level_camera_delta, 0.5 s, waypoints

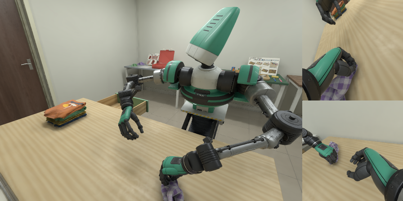R -59 377 526, 59 73 -35, -46 -5 -88, 31, tips 15 24 125, 21 69 125, 4 70 125, -13 70 122, -27 72 110. L 80 492 391, -2 100 7, 84 5 -53, 0, tips 16 -45 122, 20 -53 124, 4 -57 124, -13 -54 121, -28 -56 109. Base. Camera 1286, 0 38 92, 100 1 0

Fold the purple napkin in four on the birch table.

R500500500500500500501t500500500i500501500m500500500r500500500l500500500 L501502500501500500500t502489495i500505498m500504499r500502500l500500500 B500500500
